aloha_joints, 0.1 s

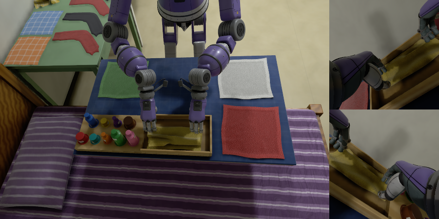R joints 58 22 -56 74 12 -52 49, 613 -99 61, 15 1 -99, 99 5 15, 30, tips 15 24 124, 21 70 125, 4 69 125, -13 70 121. L joints 50 12 -38 73 4 -55 35, 613 84 61, 15 0 -99, -99 5 -15, 29, tips 15 -25 125, 21 -69 125, 4 -69 125, -13 -70 122. Torso joints 497. Base. Camera 1073 119 992, -50 -16 -85, -9 99 -13
[0.871, 0.214, -0.661, 1.281, 0.065, -0.955, 0.616, 0.31, 0.015, -0.025, 0.125, 0.021, -0.069, 0.125, 0.004, -0.069, 0.125, -0.013, -0.070, 0.122, 1.020, 0.388, -0.985, 1.296, 0.213, -0.908, 0.864, 0.32, 0.015, 0.024, 0.124, 0.021, 0.070, 0.125, 0.004, 0.069, 0.125, -0.013, 0.070, 0.121, 0.497, 0.000, 0.000, 0.000]

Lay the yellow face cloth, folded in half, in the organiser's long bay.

[0.871, 0.212, -0.661, 1.270, 0.068, -0.946, 0.615, 0.31, 0.015, -0.024, 0.125, 0.021, -0.069, 0.126, 0.004, -0.069, 0.126, -0.013, -0.070, 0.122, 1.015, 0.388, -0.985, 1.293, 0.208, -0.902, 0.866, 0.31, 0.015, 0.024, 0.124, 0.021, 0.070, 0.125, 0.004, 0.069, 0.125, -0.013, 0.070, 0.122, 0.497, 0.000, 0.000, 0.000]
